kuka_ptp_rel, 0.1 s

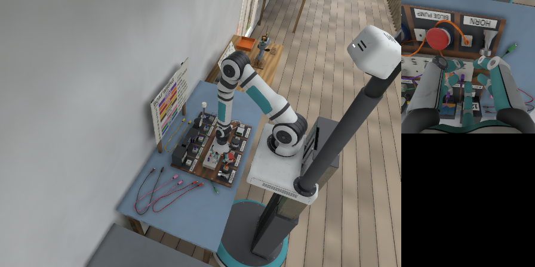R joints 15 53 131 6 -3 -64, 357 -83 943, -3 0 -100, 73 69 -2, 42, tips 0 -29 147, 28 -9 147, 17 24 147, -17 23 147, -28 -9 147. Torso joints 954. Base. Camera 178 816 2196, 22 -62 -76, -93 -38 4

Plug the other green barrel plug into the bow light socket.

PTP_REL {A1 -4.06, A2 0.11, A3 1.56, A4 -0.87, A5 -2.14, A6 4.03}
GRIP(42.2)
